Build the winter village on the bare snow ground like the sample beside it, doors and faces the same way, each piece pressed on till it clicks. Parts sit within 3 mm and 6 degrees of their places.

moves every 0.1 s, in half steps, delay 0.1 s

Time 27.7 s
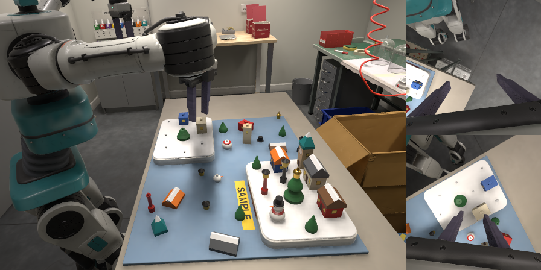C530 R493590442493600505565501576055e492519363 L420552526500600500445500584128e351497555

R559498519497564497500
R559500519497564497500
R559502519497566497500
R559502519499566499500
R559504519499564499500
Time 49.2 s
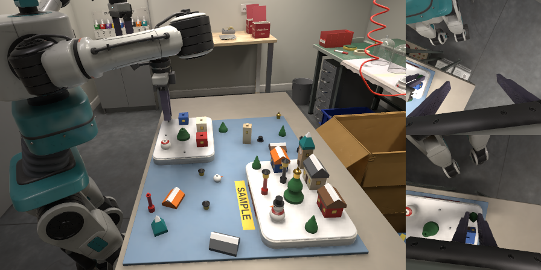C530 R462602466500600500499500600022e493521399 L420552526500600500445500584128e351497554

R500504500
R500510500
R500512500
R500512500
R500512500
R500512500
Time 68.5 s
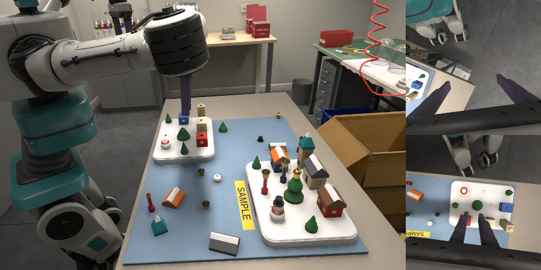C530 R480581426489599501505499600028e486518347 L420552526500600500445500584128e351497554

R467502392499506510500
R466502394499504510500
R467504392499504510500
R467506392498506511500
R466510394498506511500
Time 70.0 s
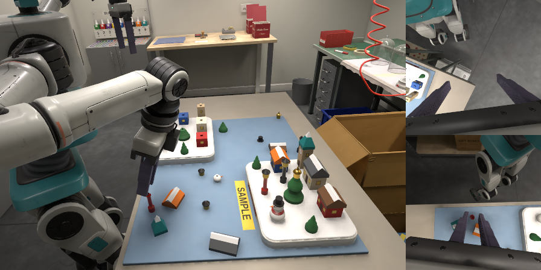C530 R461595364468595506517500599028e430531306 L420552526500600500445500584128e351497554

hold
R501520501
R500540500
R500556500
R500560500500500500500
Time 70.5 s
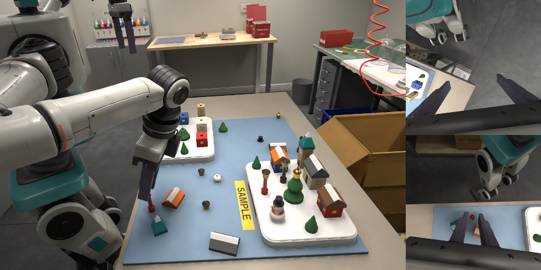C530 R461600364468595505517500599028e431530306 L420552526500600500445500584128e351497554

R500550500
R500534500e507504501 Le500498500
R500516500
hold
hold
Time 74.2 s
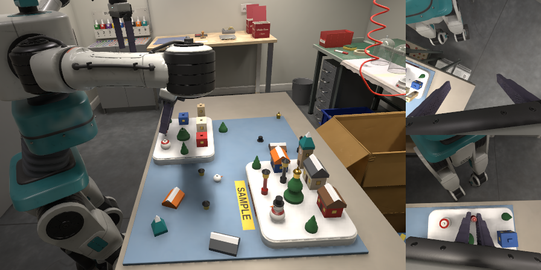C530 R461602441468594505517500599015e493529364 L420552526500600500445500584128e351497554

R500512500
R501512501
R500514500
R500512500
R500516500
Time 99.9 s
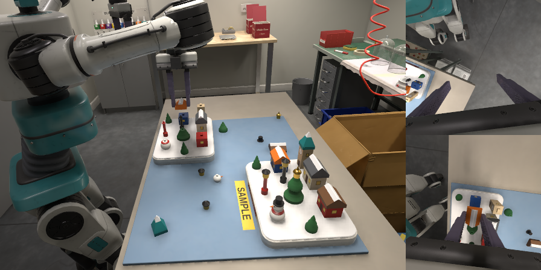C530 R476588461499599487600501499039e493515395 L420552527500600500445500584128e351497554

R503530511501498499500
R503518500
R501508499
hold
hold
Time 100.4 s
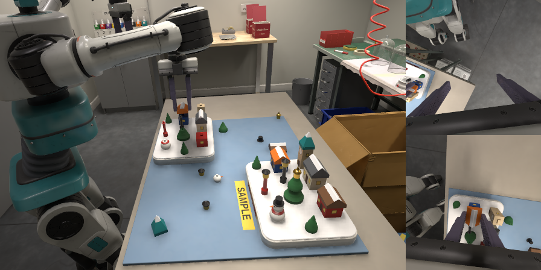C530 R476594464500599488600500501039e492518399 L420552526500600500445500584128e351497554

hold
R501506499
R500510500
R500512500
R500510500
R500512500
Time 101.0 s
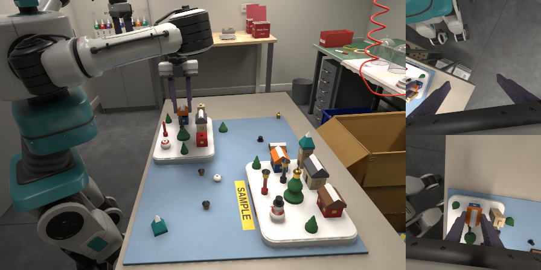C530 R476596463500599488600500501039e493519399 L420552526500600500445500584128e351497554

R500512500
R500512500
R500512500
R500516500
R500518500
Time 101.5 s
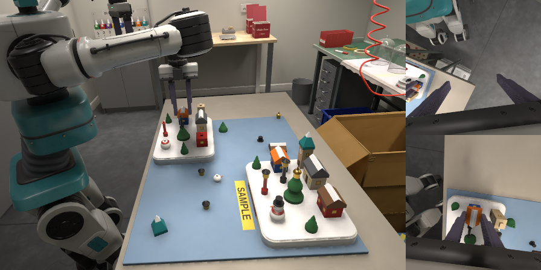C530 R476598463500599488600500501039e493520399 L419552526500600500445500584128e351497554

hold
hold
R500510500
R500502500500500500510
R500500500500500500509
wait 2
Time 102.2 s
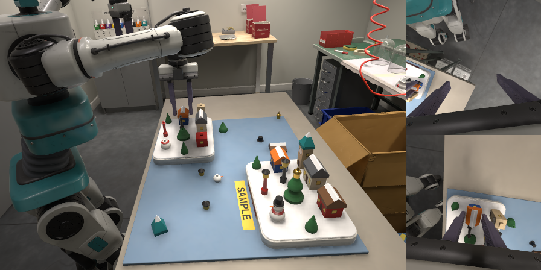C530 R476598464500599488600500501049e493520399 L420552526500600500445500584128e351497554

R500496500500500500511
R500474500e497478500
R503450497
R518432490
R538428480501502501500
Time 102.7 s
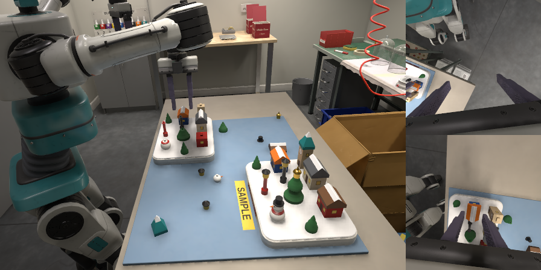C530 R478588462500599488600500501060e492515397 L419552526500600500445500584128e351497554

R563450466503502500500
R583476452503500500500
R592490446503500500500
R593494448503502500500
R593498448503502500500
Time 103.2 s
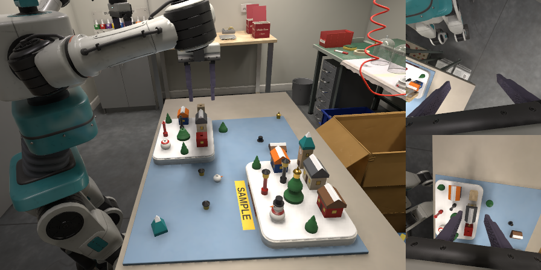C530 R500580450500600491600500500060e494514381 L420552526500600500445500584128e351497554

R593500448504502498500
R595500446
R595502446503502500500
R593506448503502500500e496504475
R592512449504502498500
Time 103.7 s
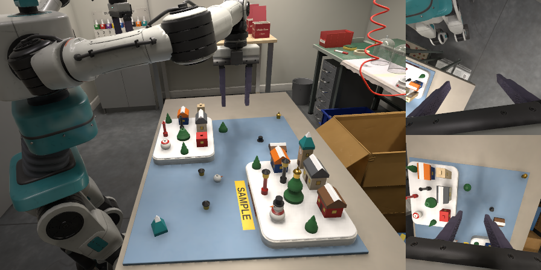C530 R526581435499600495600501498060e493516371 L420552526500600500445500584128e351497554

R590522450
R588536451503500497500
R579550456503500497500
R565564465504502498500
R543568477
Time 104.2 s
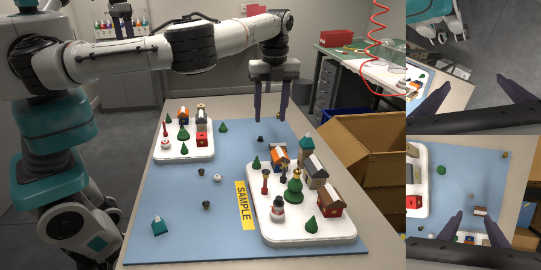C530 R546590423499600498600501497060e494521371 L420552526500600500445500584128e351497554

R525564488
R513550495503500497500
R504534498
R500516500
R500506503
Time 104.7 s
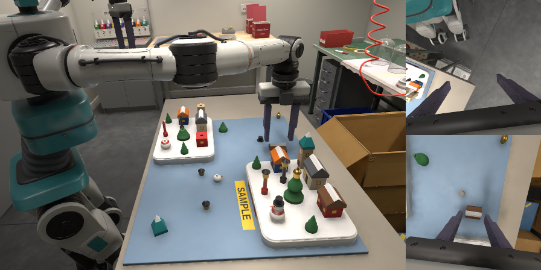C530 R551604421500600500600500496060e494528373 L420552526500600500445500584128e351497554

hold
hold
R500518500
R501534499
R501538499
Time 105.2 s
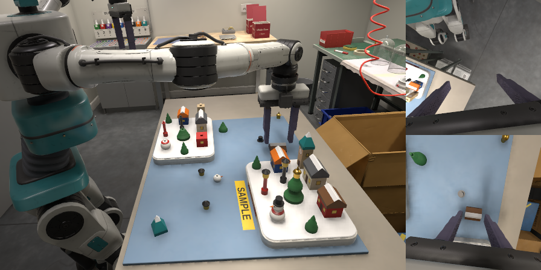C530 R552608421500600500600500496060e494530373 L420552526500600500445500584128e351497554

R500530500500502500460
R499516501500500500460
R500506500500500500460
R501500501500500500460
R500496500500502500490
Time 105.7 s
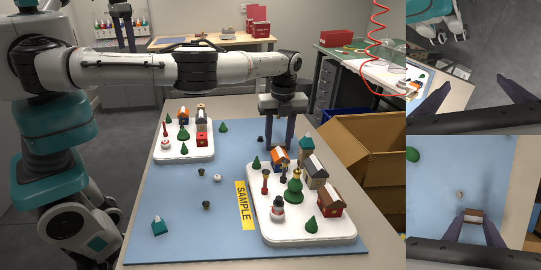C530 R552612421500600500600500496047e494532374 L420552526500600500445500584128e351497554

R499478501500510500490
R494456500500524500490
R476436502500542500500
R456424503500556500500
R434434503500560500500e490460452
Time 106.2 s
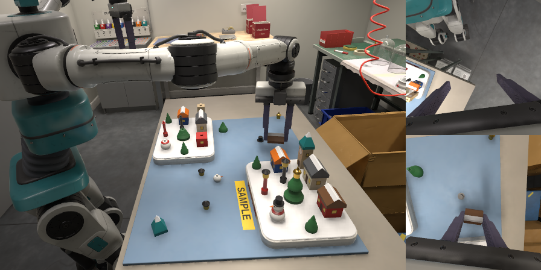C530 R547599422501600500594499466047e494526368 L420552526500600500445500584128e351497554

R415454505500562503500
R404474509500564503500
R400486507500564503500
R400496507500564503500
R398500509500564503500
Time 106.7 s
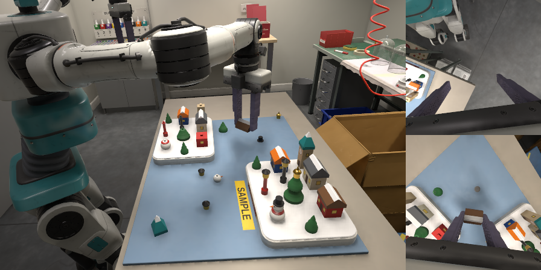C530 R521592423501600500559500419047e489521355 L420552526500600500445500584128e351497554

R398502509500562503500
R403504507500560503500
R415506508500554503500
R431508506499546501500e498494496
R455510504499532501500
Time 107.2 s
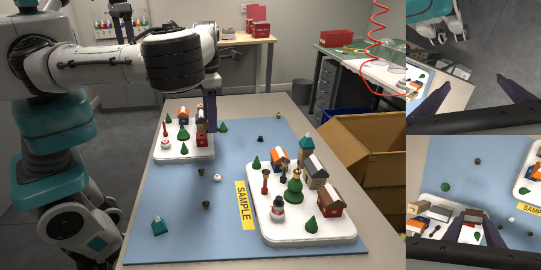C530 R497593425500600500510500400047e488521351 L420552526500600500445500584128e351497554

R475510504501518501500
R487508502501508501500
R494504500500504500500
hold
hold
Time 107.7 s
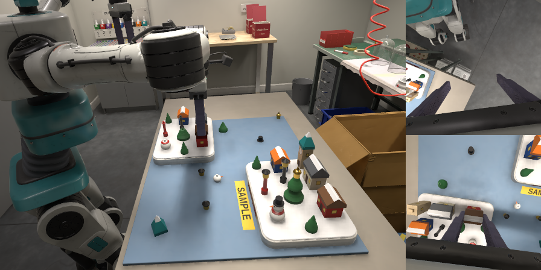C530 R493594426500600500501500400047e488521351 L420552526500600500445500584128e351497554

hold
R500504500
R500508500
R499512499
R499512499
R500512500
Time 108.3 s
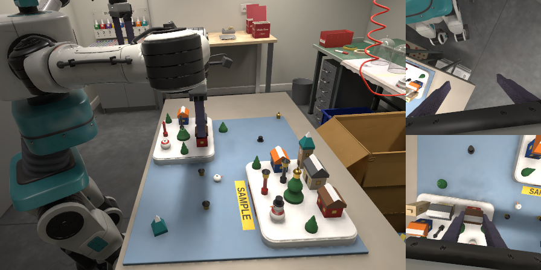C530 R493596426500600500501500400047e488521351 L420552526500600500445500584128e351497554

R500512500
R500512500
R500512500
R500516500
R500520500
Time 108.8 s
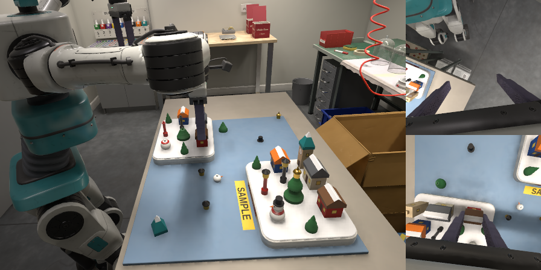C530 R493598426500600500501500400047e488522351 L419552526500600500445500584128e351497554

hold
hold
R500510500
R500502500500500500510
R500500500500500500509
hold
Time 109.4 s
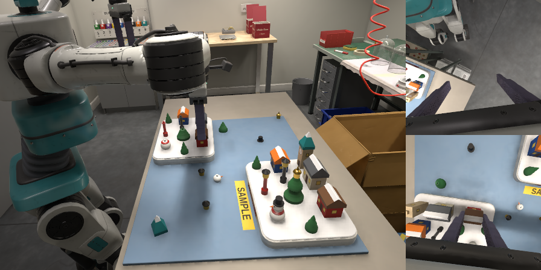C530 R493598426500600500501500400055e488522351 L420552526500600500445500584128e351497554

hold
R500496500
R500478500
R502458504
R512442519
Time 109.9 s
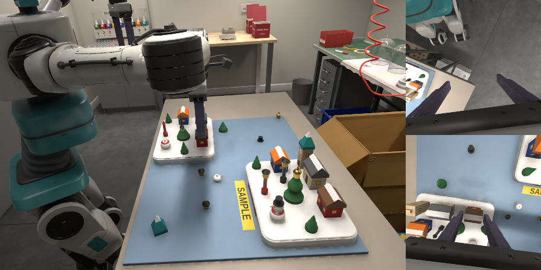C530 R493595426500600500501500400056e488522351 L420552526500600500445500584128e351497554

R525438540
R539456561e519474564
R546480576500500500488e521480580
R549498582500500500500e518488583
R548514578
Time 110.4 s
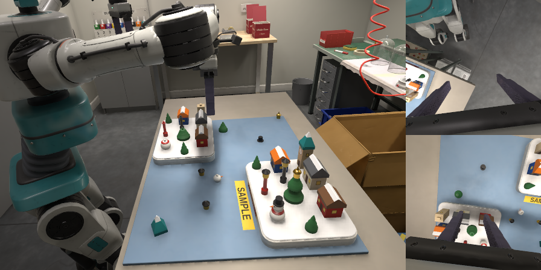C530 R504584443499600500501500400055e493515369 L420552526500600500445500584128e351497554

R542538567
R533556553
R521562533
R512558517
R506546505
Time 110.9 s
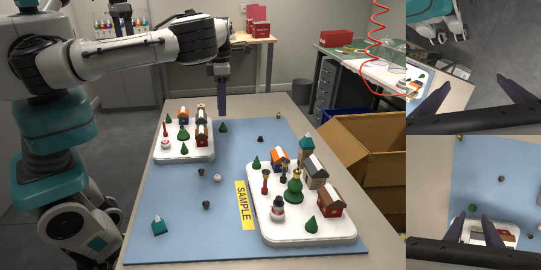C530 R511595455499600499501499400044e494520382 L420552526500600500445500584128e351497554

R501532501
R500516500
hold
hold
R500514500
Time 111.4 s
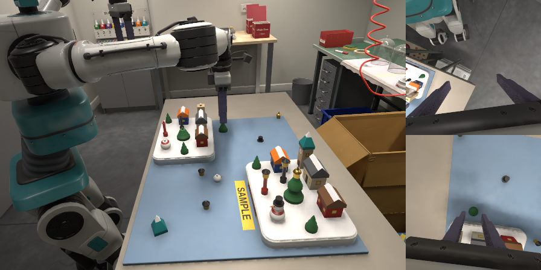C530 R511601456500600500501500400044e495523383 L420552526500600500445500584128e351497554

R501530499
R501540499
R501542499
R500536500
R500524500
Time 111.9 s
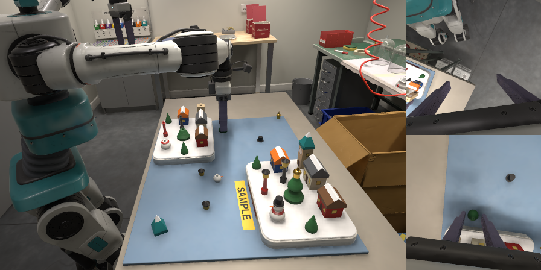C530 R512610455500600500501500400044e495527384 L420552526500600500445500584128e351497554

R500512500
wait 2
R500498500500500500460
R500498500500500500460
R500500500500500500460
hold
R500500500500500500466
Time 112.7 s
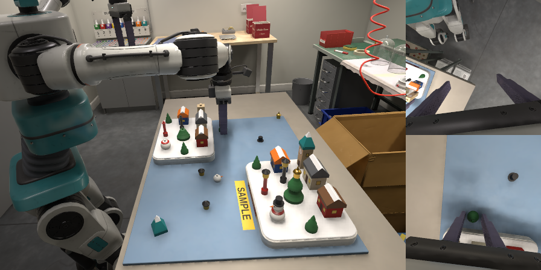C530 R512612455500600500501500400031e495528384 L420552526500600500445500584128e351497554

hold
R500486500
R500464500
R496436499
R487412493
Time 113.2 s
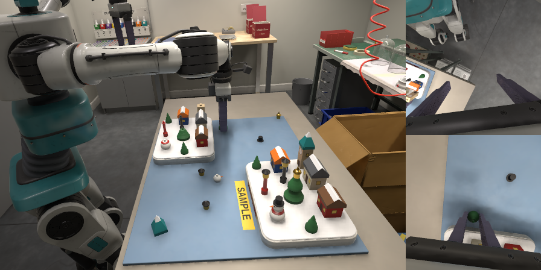C530 R511607455500600500501500400031e495525383 L420552526500600500445500584128e351497554

R475402485e495450476
R460406476
R439428465
R421458456
R411484449
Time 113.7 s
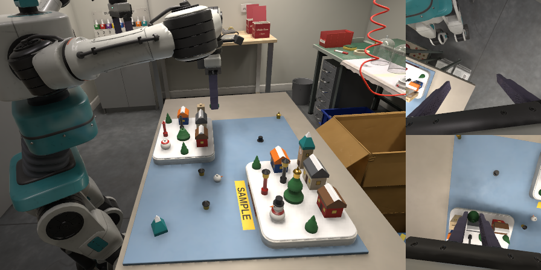C530 R500584449501600501501501400031e493515372 L420552526500600500445500584128e351497554

R408504446
R418524453
R435544464e496514472
R457550476e498510487
R478540491e501512496
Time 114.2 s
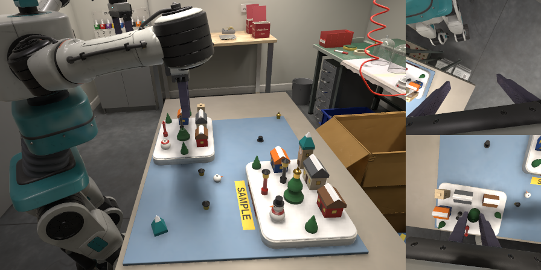C530 R480588437501600500501500400031e491516363 L420552526500600500445500584128e351497554

R493524499
R500512500
R500506500
hold
hold
